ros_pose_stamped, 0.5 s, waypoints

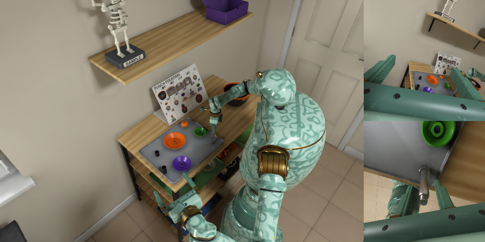R 333 -236 140, 0 0 -100, 2 -100 0, 38. L 383 422 498, 70 -71 -7, -69 -70 17, 110. Base. Camera 182 870 1289, 22 -68 -70, -96 -27 -4
right_pose: {position: {x: 0.3328, y: -0.2358, z: 0.1396}, orientation: {x: -1.000, y: -0.011, z: -0.003, w: 0.002}}
right_gripper: {position: 0.0381}
left_pose: {position: {x: 0.3827, y: 0.4218, z: 0.4984}, orientation: {x: 0.696, y: -0.224, z: 0.605, w: 0.314}}
left_gripper: {position: 0.1100}
base: {forward: 0.0000, left: 0.0000, turn_left: 0.000}

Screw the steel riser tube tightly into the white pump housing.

right_pose: {position: {x: 0.3328, y: -0.2358, z: 0.1336}, orientation: {x: -1.000, y: -0.010, z: -0.002, w: 0.003}}
right_gripper: {position: 0.0001}
left_pose: {position: {x: 0.3829, y: 0.4218, z: 0.4984}, orientation: {x: 0.696, y: -0.225, z: 0.606, w: 0.313}}
